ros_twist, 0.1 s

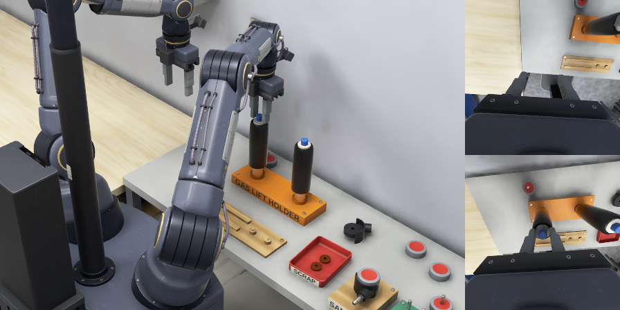R 562 71 221, 0 0 -100, -1 -100 0, 29. L 443 246 285, 0 0 -100, -1 -100 0, 66. Base. Camera -648 -991 1240, 59 56 -58, 70 -72 1

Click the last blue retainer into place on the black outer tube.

right_twist: {linear: {x: -0.002, y: -0.005, z: 0.008}, angular: {x: 0.00, y: 0.00, z: 0.00}}
right_gripper: {position: 0.029}
left_twist: {linear: {x: 0.000, y: 0.000, z: 0.000}, angular: {x: 0.00, y: 0.00, z: 0.00}}
left_gripper: {position: 0.066}
cmd_vel: {linear: {x: 0.000, y: 0.000}, angular: {z: 0.00}}
